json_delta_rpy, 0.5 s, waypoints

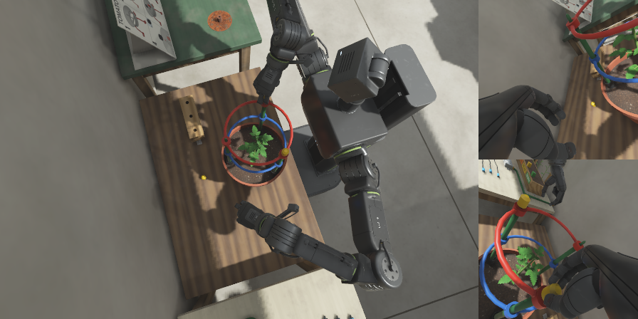R 292 -94 485, 0 -1 -100, 77 64 0, 12, tips 13 27 104, 20 51 105, 5 54 104, -8 36 47, -18 35 43. L 451 231 422, 0 -1 -100, -64 77 0, 32, tips 13 -17 104, 20 -62 106, 5 -61 105, -8 -34 56, -18 -33 50. Base. Camera 491 260 1267, -7 -23 -97, -96 30 -1

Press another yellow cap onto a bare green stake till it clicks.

{"right": {"position": {"x": 0.2, "y": 0.1, "z": -9.7}, "rotation": {"roll": 0.0, "pitch": 0.1, "yaw": 0.0}, "grip": 0.00, "thumb": {"thumb_x": 2.8, "thumb_y": 25.6, "thumb_z": -10.8}, "index": {"index_x": -1.7, "index_y": -12.0, "index_z": -4.1}, "middle": {"middle_x": -0.1, "middle_y": -12.1, "middle_z": -4.5}, "ring": {"ring_x": -0.1, "ring_y": -0.3, "ring_z": 0.3}, "little": {"little_x": 0.3, "little_y": 0.0, "little_z": 0.0}}, "left": {"position": {"x": -0.2, "y": 0.0, "z": 0.1}, "thumb": {"thumb_x": -0.1, "thumb_y": -0.1, "thumb_z": 0.0}, "middle": {"middle_x": -0.7, "middle_y": -0.4, "middle_z": 0.0}, "ring": {"ring_x": -0.1, "ring_y": 0.2, "ring_z": -0.5}, "little": {"little_x": 0.6, "little_y": -0.5, "little_z": -0.8}}, "base": {"forward": -0.1, "left": 0.0, "turn_left": 0.0}}
